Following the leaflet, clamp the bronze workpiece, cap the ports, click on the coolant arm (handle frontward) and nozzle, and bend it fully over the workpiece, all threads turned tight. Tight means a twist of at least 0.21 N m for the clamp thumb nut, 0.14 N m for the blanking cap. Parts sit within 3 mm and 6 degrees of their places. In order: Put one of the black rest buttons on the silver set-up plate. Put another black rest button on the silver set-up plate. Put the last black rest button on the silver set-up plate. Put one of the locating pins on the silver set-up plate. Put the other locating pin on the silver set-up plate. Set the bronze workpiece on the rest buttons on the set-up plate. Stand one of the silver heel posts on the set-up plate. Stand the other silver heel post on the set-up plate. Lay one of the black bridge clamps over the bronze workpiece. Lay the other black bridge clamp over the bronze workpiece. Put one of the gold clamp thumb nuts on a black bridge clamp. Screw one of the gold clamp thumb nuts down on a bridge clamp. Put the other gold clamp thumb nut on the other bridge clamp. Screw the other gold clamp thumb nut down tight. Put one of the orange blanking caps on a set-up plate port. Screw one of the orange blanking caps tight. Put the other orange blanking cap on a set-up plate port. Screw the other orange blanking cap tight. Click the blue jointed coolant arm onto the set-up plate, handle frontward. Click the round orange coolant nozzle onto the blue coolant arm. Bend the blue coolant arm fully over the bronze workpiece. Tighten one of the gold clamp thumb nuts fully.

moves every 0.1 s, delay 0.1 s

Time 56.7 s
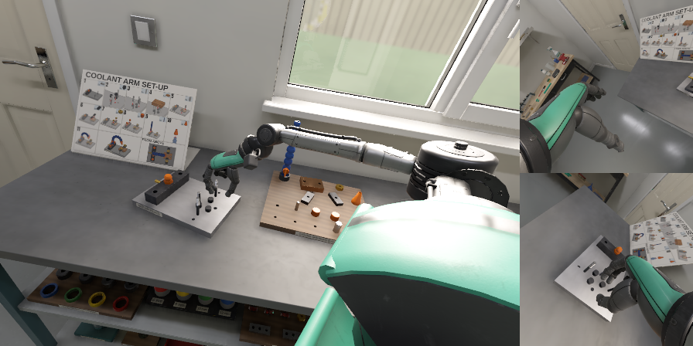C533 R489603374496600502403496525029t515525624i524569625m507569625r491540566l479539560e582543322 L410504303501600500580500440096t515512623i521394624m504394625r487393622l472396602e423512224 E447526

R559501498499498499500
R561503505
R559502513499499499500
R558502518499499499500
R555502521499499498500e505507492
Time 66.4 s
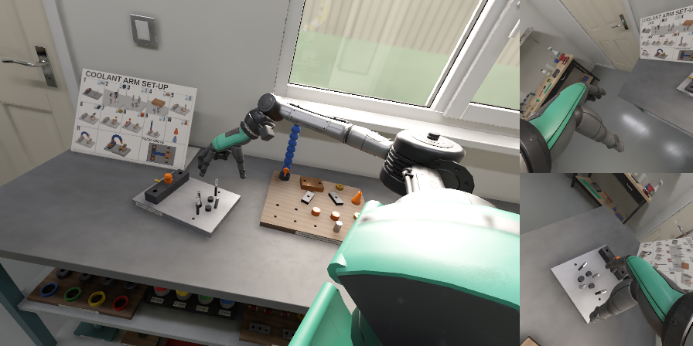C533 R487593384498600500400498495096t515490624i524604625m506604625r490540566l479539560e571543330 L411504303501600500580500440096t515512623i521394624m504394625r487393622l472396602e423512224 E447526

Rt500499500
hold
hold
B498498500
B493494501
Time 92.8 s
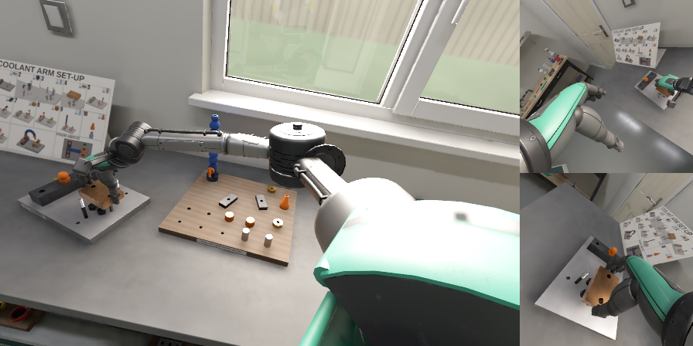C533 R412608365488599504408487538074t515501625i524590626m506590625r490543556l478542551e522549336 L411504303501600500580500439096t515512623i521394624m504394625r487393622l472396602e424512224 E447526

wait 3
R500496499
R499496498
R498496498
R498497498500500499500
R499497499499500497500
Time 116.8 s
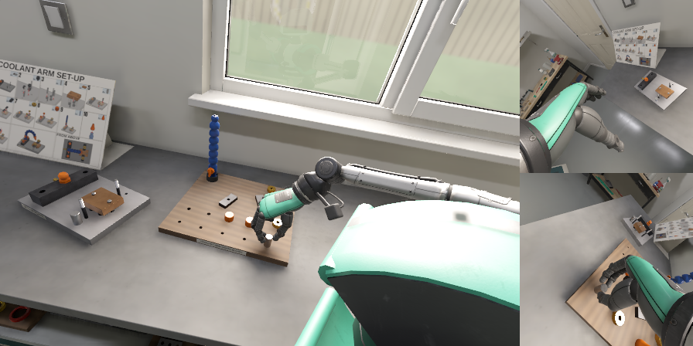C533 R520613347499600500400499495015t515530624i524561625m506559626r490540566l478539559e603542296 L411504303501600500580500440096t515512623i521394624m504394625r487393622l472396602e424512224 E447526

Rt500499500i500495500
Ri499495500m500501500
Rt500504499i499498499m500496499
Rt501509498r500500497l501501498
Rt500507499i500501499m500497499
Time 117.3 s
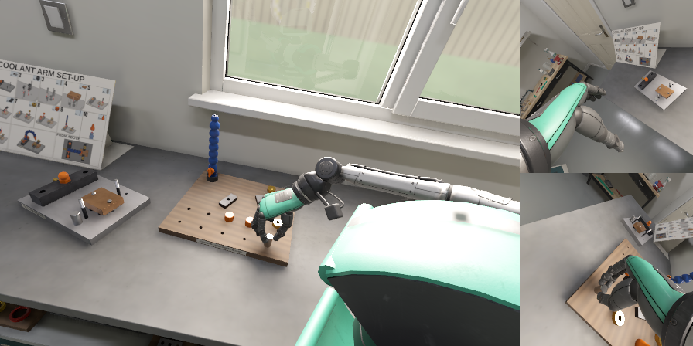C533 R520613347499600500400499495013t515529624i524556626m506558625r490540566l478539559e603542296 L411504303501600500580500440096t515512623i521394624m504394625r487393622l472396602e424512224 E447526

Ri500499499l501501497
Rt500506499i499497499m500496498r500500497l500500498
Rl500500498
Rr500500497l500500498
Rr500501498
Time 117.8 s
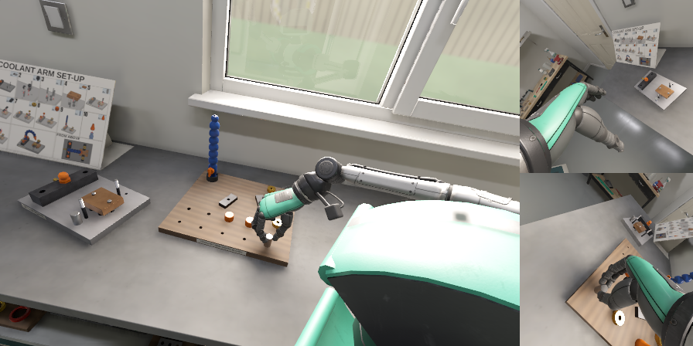C533 R520613347499600500400499495011t515531624i524557625m507558625r490540562l479539556e603542296 L411504303501600500580500440096t515512623i521394624m504394625r487393622l472396602e424512224 E447526

Rt500507498r500501498l500501498
hold
R500496500
R500488500m499495498r500501499
R499477500e501500497
R496468500e502501496
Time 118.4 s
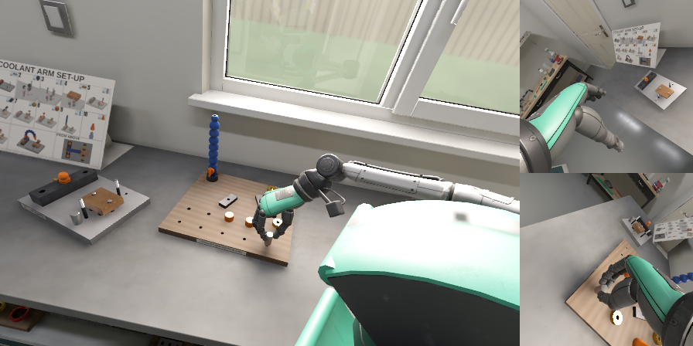C533 R521610347499600500400499495011t515531624i524557625m506557625r490541559l478541553e603542296 L411504303501600500580500440096t515512623i521394624m504394625r487393622l472396602e424512224 E447526

R486468504500502500500
R471476509499505499500t500508498r500501499l501501499
R457485515499508500500t500509498m500495498r500501498
R450492517500510500500l500501498
R447495518501510500500
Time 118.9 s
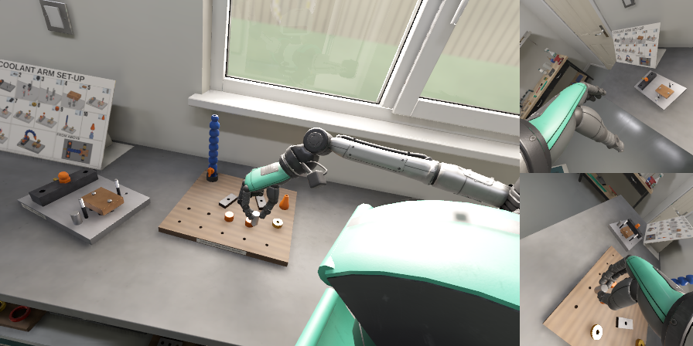C533 R508598351500600499400500503011t515531624i524557625m506557625r490543557l479541552e600541302 L411503303500600500580500440096t515512623i521394624m504394625r487393622l472396602e424512224 E447526

R446497517501510500500
R445498518501510501500
R445499518501511501500
R445498518501511501500
R445498518500511500500
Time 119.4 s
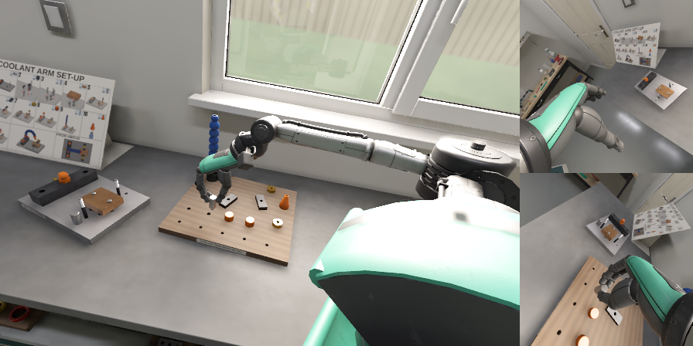C533 R481597360500600499402500521011t515531624i524557625m506558626r490543557l478542551e583542322 L411503303500600500580500440096t515512623i521394624m504394625r487393622l472396602e424512224 E447526

R445498518501510500500
R445498518501510500500e452504523
R446499518501511501500e450502519
R446498519501511501500e446500516
R446499518501511500500e445501512
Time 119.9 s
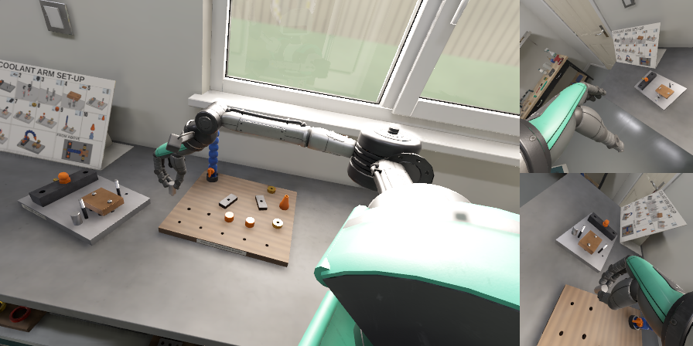C533 R453597369500600498407501538011t515532624i524557625m506558626r490543557l478542551e558545335 L411504303500600500580500440096t515512623i521394624m504394625r487393622l472396602e423512224 E447526

R446499518501510500500e442501508
R448501518501510500500
R450503517502510500500
R456509515502509500500
R463516513501507501500
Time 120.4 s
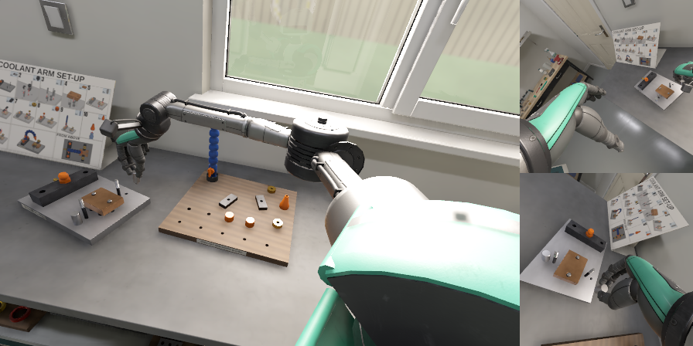C533 R426597378501600499415501553011t515532624i524557625m506558626r490543557l478542551e530546338 L411504303500600500580500440096t515512623i521394624m504394625r487393622l472396602e424512224 E447526

R475521510501505501500
R488523505
R498517502
R502510501
hold
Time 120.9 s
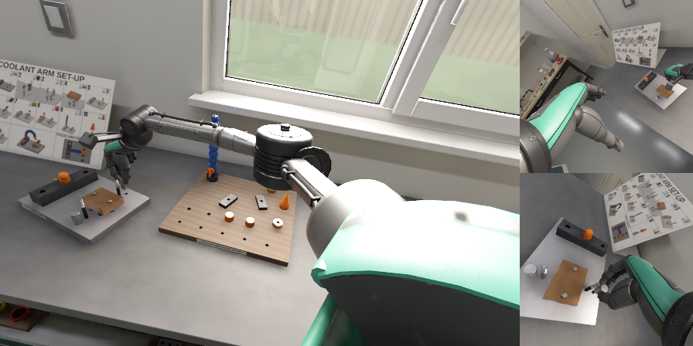C533 R418607381500600499418500558011t515532624i524557625m506558626r490543557l478542551e515550335 L411504303501600500580500440096t515512623i521394624m504394625r487393622l472396602e424512224 E447526

hold
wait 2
Rt499508497m500494497r500501499
hold
hold
R500502499501500499500
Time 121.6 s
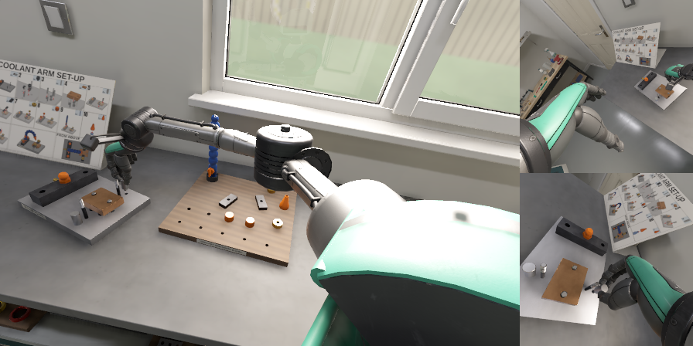C533 R418607381500600500418500558011t515531624i524557625m507557625r490543556l478542551e516550335 L411504303501600500580500440096t515512623i521394624m504394625r487393622l472396602e424512224 E447526

R499504499
R499505499
R500504500501501500500
R500504499
R500504499
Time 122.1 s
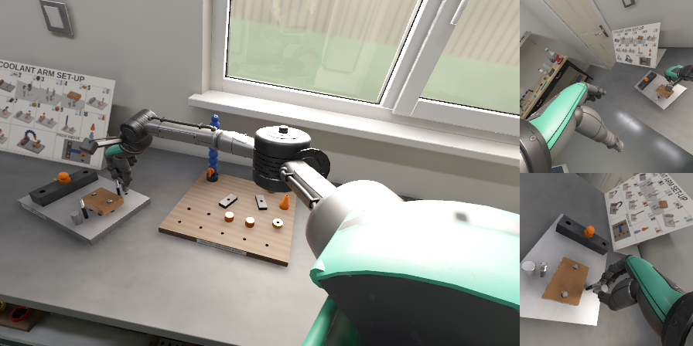C533 R418609381500600501419500558011t515531624i523557625m507557625r490543556l478542551e515551335 L411504303501600500580500440096t515512623i521394624m504394625r487393622l472396602e424512224 E447526

R500505499
R500504500
R500503500
hold
hold
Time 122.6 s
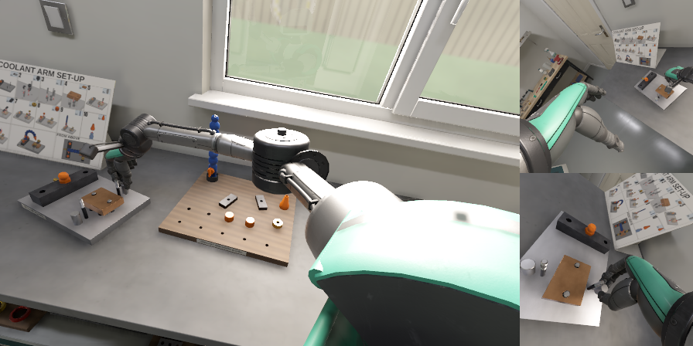C533 R417611381500600501419500559011t515531624i523557625m507557625r490543556l478542551e515552335 L411504303501600500580500440096t515512623i521394624m504394625r487393622l472396602e424512224 E447526

hold
R500501500t500504499i500499500m499497499e499497500
R500503500t499500500i500499500m500499500
Rt500499500i500501500m500501500
R501501499t500498500i500502500m501502500
Rt500498500i500503500m500503500
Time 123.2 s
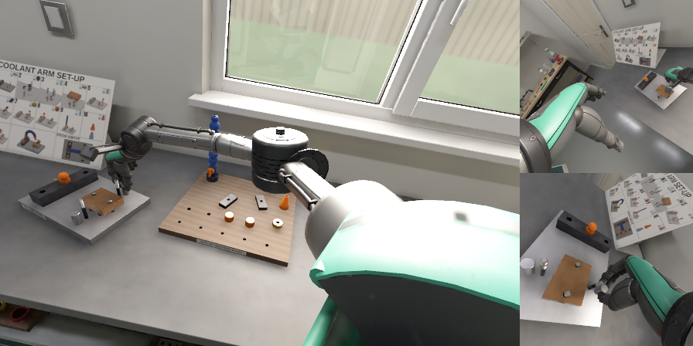C533 R417612381500600501419500559013t515530624i524557625m507558626r490543556l478542551e514551335 L411504303501600500580500440096t515512623i521394624m504394625r487393622l472396602e424512224 E447526

R501499500t500497500i500503500m500503500
R500492500t500492500i500511500m500511499r500498503l500499503
R501483500t500487500i500516500m500515499r500499503
R507475500t500487500i500517500m500516500r500498506l501498506
R517473501t500492500r500499504l500499503
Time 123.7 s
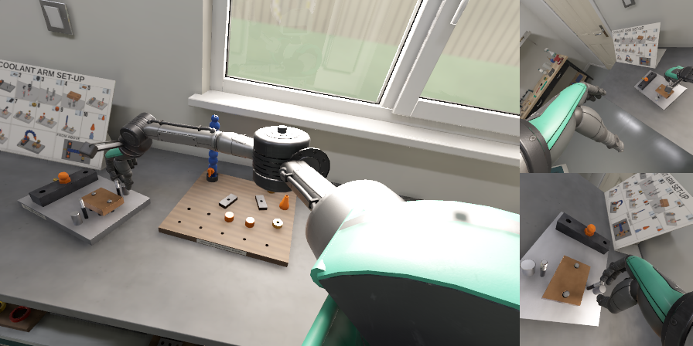C533 R418609381500600501419500559031t515522624i524568625m507569625r490542558l478541553e515550335 L411504303501600500580500440096t515512623i521394624m504394625r487393622l472396602e424512224 E447526

R531475503500499500500t500497500l500500503
R542479503r500500502l500500502
R550482504r500500502
R553484504
R555485504r500500502l501500501e552491498
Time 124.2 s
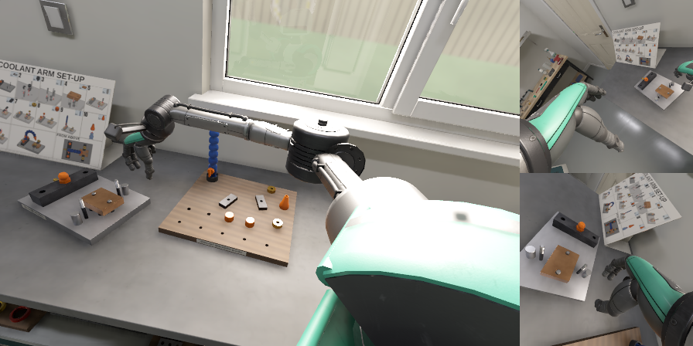C533 R433598382500600502419499558049t514514624i524579625m507579625r490541563l478540558e533546338 L411504303501600500580500439096t515512623i521394624m504394625r487393622l472396602e423512224 E447526

R555485504499499499500
R553486504
R550486503r500499501l500499501
R540489502499499500500
R528492502
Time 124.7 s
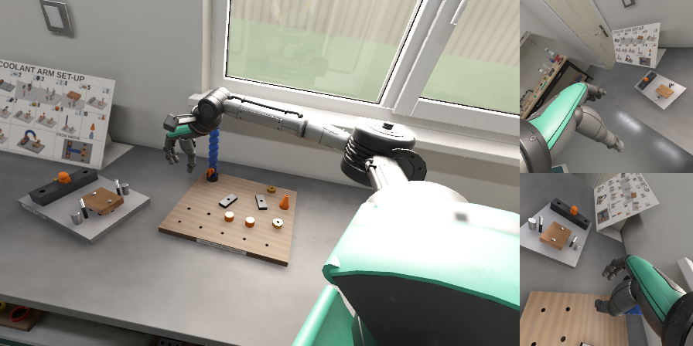C533 R460591384500600502418499557049t514514624i524579625m507579625r490541565l479540559e557543335 L411504303501600500580500439096t515512623i521394624m504394625r487393622l472396602e424512224 E447526

R514497501
hold
hold
hold
hold
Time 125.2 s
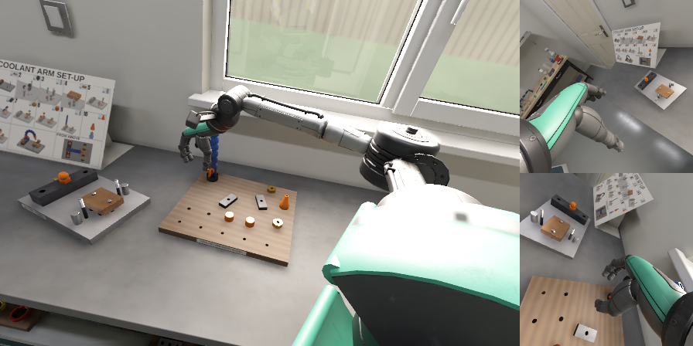C533 R468589385500600501418500557049t514514624i524579625m507579625r490540566l479539560e563543333 L411504303501600500580500440096t515512623i521394624m504394625r487393622l472396602e424512224 E447526

B501504500
R500499500 B505516500
B509531500
B512541500
B512540501
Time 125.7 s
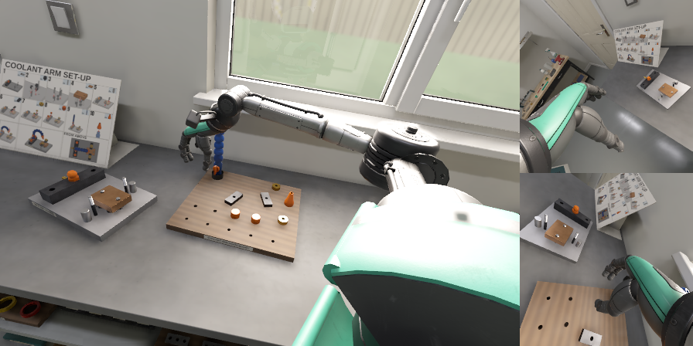C533 R467589384500600500418500557049t514514624i524579625m507579625r490540566l479539560e564543334 L411503303500600500580500439096t515512623i521394624m504394625r487393622l472396602e424511225 E447526

B509529500
B504513500
B504504500
B508504500
B514510499
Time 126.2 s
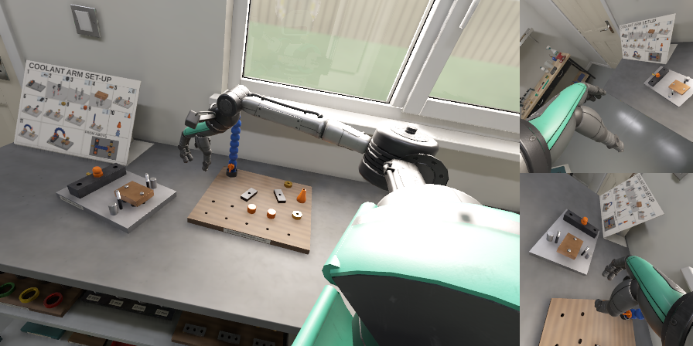C533 R467589385500600501418500557049t515514624i524579625m507579625r490540566l479539560e562543333 L411503303500600500580500439096t515512623i521394624m504394625r487393622l472396602e423512224 E447526

B518514500
B524518501
B528520500
B532522499
B534524499
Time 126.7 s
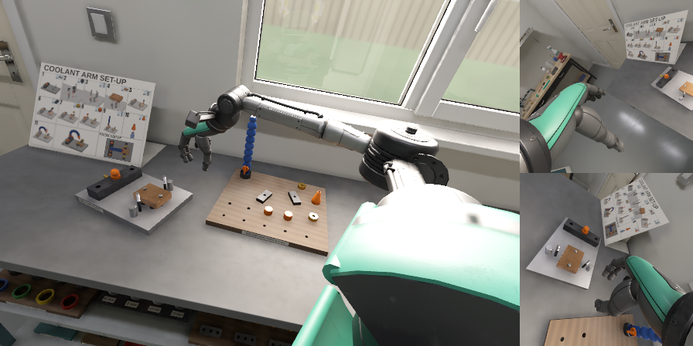C533 R467589385500600501418500557049t515514624i524579625m507579625r490540566l479539560e565543334 L411503303501600500580500440096t515512623i521394624m504394625r487393622l472396602e425512224 E447526

B537527500
B540529500
B541529500
B542530500
B541529500
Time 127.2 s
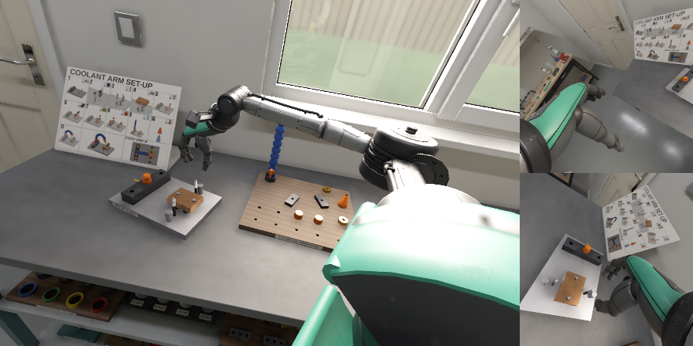C533 R468589385500600501418500557049t515514624i524579625m507579625r490540566l479539560e566543334 L411504303501600500580500440096t515512623i521394624m504394625r487393622l472396602e426512225 E447526

B540529499
B538527499
B536526500
B533524500
B529521500
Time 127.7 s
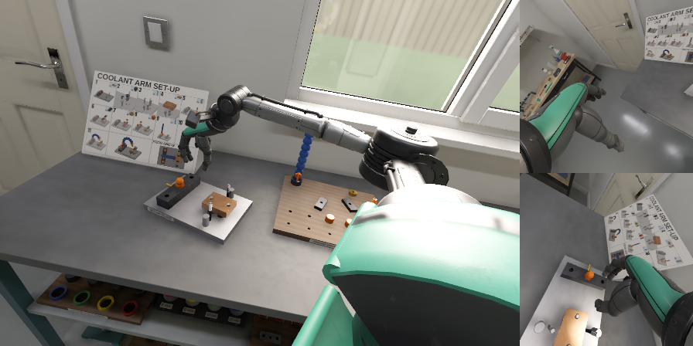C533 R468589385500600501418500557049t515514624i524579625m507579625r490540566l479539560e566543334 L411504303501600500580500440096t515512623i521394624m504394625r487393622l472396602e426512225 E447526

B525518500
B521514500
B516511499
B510507500
hold
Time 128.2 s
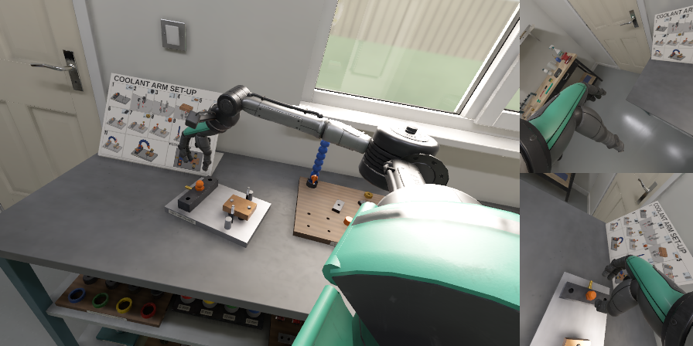C533 R468589385501600501418500557049t515514624i524579625m507579625r490540566l479539560e564543333 L411504303501600500580499440096t515512623i521394624m504394625r487393622l472396602e425512224 E447526

hold
hold
hold
hold
hold
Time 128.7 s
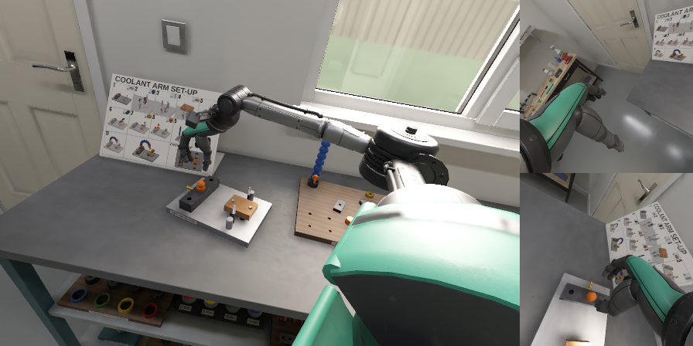C533 R467589385500600501418500557049t515514624i524579625m507579625r490540566l479539560e563543333 L411503303500600500580500439096t515512623i521394624m504394625r487393622l472396602e423512224 E447526

hold
hold
R513501501
R526504502
R541506503
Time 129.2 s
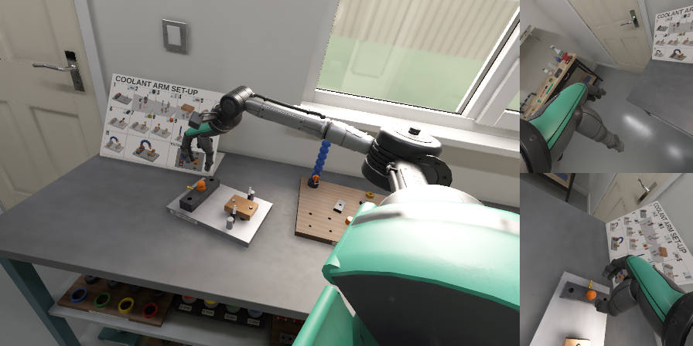C533 R471589385500600501418500557049t515514624i524579625m507579625r490540566l479539560e564543333 L411504303501600500580500440096t515512623i521394624m504394625r487393622l472396602e424512224 E447526

R550507503500499500500
R557508503
R558509504
R558509504
R557509504
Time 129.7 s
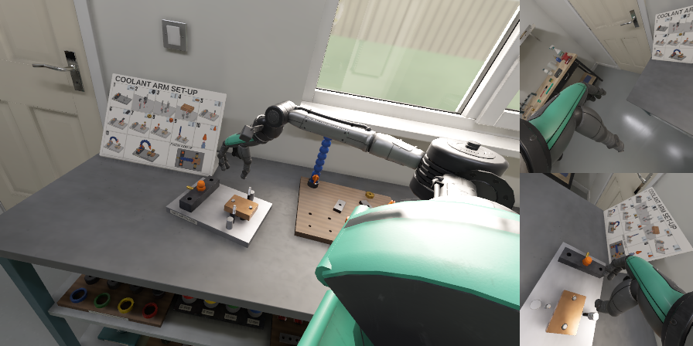C533 R496594387500600501417499556049t515514624i524579625m507579625r490540566l479539560e581542323 L411504303501600500580500439096t515512623i521394624m504394625r487393622l472396602e423512224 E447526

R557509504500499500500e525502476
R558509504
R558509504
R558510504
R557509504499499500500
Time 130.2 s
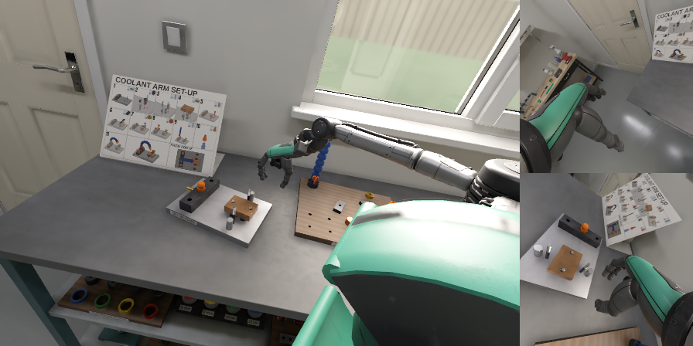C533 R525599389500600501417499555049t515514624i524579625m507579625r490540566l479539560e594543310 L410504303500600500580500440096t515512623i521394624m504394625r487393622l472396602e423512224 E447526

R557508504
R558508504
R558509503
R557509503500499499500
R557509503
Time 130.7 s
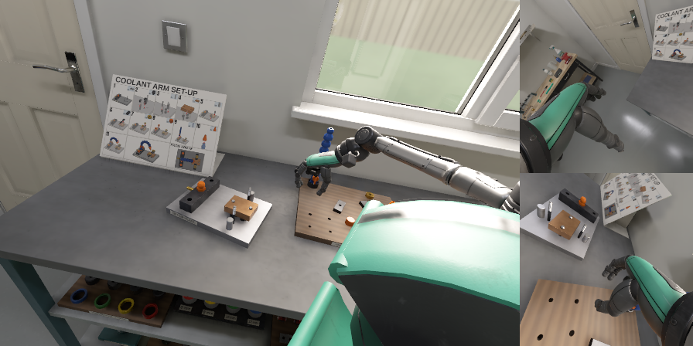C533 R554604391499600501416499554049t515514624i524579625m507579625r490540566l479539560e600544302 L410504303501600500580500440096t515512623i521394624m504394625r487393622l472396602e423512224 E447526

R555508504
R552508504
R540506503
R528504502
R514502501
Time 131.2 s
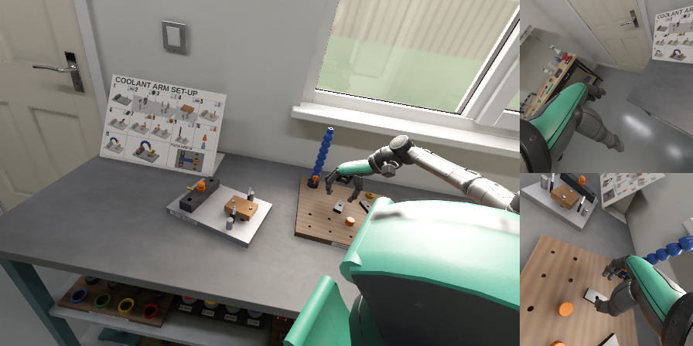C533 R579608393500600501416499554049t515514624i524579625m507579625r490540566l479539560e601547300 L410504303501600500580500440096t515512623i521394624m504394625r487393622l472396602e423512224 E447526

R506500500
hold
R501500500500500500500
R500500500
hold
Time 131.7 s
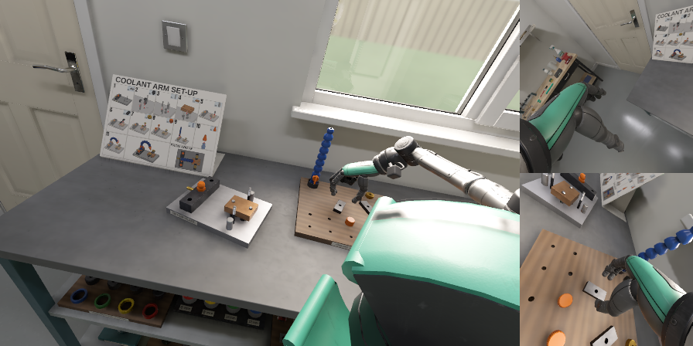C533 R582608393500600501416500554049t515514624i524579625m507579625r490540566l479539560e600548301 L410504303501600500580500440096t515512623i521394624m504394625r487393622l472396602e423512224 E447526

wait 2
R501505501t500505500i500495500m500495500
R501511502
R501516502499500501500t500505500i500495500m500495500
R500517502t500504500i500495500m500495500
R500515501t500504500i500495500m500495500
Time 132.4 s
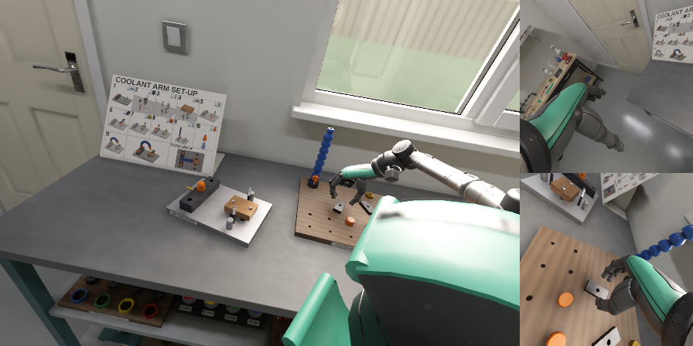C533 R582612394499600500416499554040t515519624i524574625m507574625r490540566l479539560e599549302 L410504303501600500580500440096t515512623i521394624m504394625r487393622l472396602e423512224 E447526

R500512500i500495500m500494500
R500509500t500504500i500495500m500494500
R500506500t500504500i500495500m500494500
Rt500504500i500495500m500494500
Rt500504500i500495500m500494500
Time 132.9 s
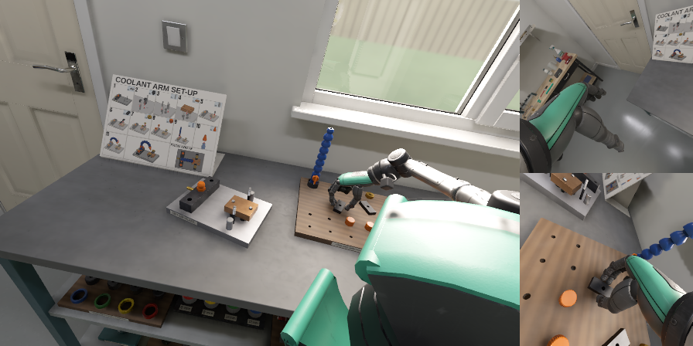C533 R582618394499600500416499554027t515524624i524566625m507566626r490540566l479539560e598551304 L410504303501600500580500440096t515512623i521394624m504394625r487393622l472396602e423512224 E447526

R500500499t500501500i500495500m500500499
Rt500503500i500498500m499498499
Rt501510498i499497499m499495498r500500499l500501499
Rt502517496i499494498m499491497r500500497l501500497
Rt502518495i499492497m500491497
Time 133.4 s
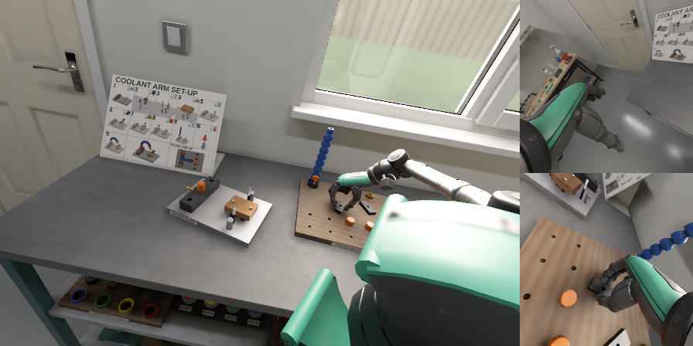C533 R582618394499600500416499554022t515526625i524563626m506563626r490540565l478539559e598551304 L410504303501600500580500440096t515512623i521394624m504394625r487393622l472396602e423512224 E447526

Rt502519495i499491497m500490496r500500497l501501497
Rr500500497l501501497
R500500500
Rr500500497l500500498
R500494500
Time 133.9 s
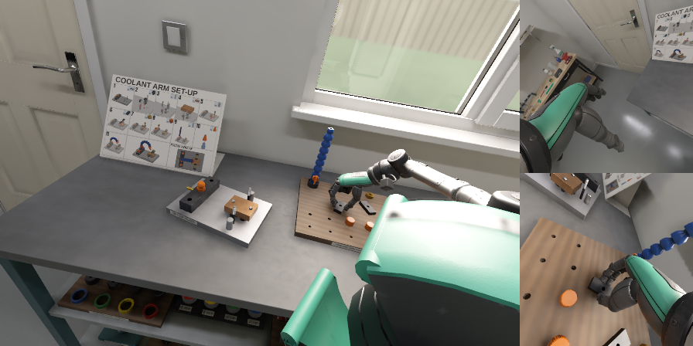C533 R582618394499600500416499554021t515526624i524562625m507562625r491540561l479540555e598551304 L410504303501600500580500440096t515512623i521394624m504394625r487393622l472396602e423512224 E447526

R500485500r500501497l500500498
R491477497500499500500
R476475491500498500500e507495489
R461478486500497500500r499501498l500501499
R452483483500497500500
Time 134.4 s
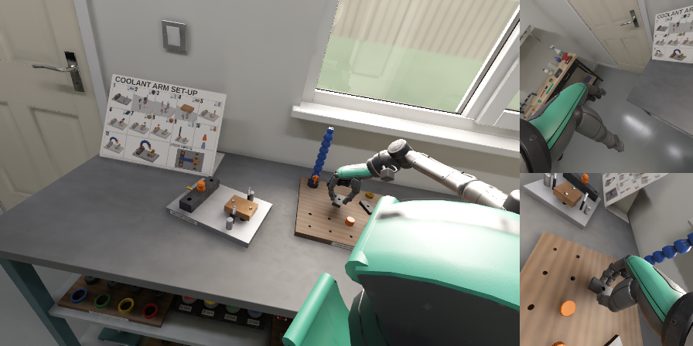C533 R576609392499600500415499552021t515526624i524562625m507562625r491541558l479540552e600548301 L411504303501600500580500440096t515512623i521394624m504394625r487393622l472396602e423512224 E447526

R448486482500497500500
R447488481500497500500r500502499l500501499
R446488480500497501500
R445488480500497501500
R445487480500497500500
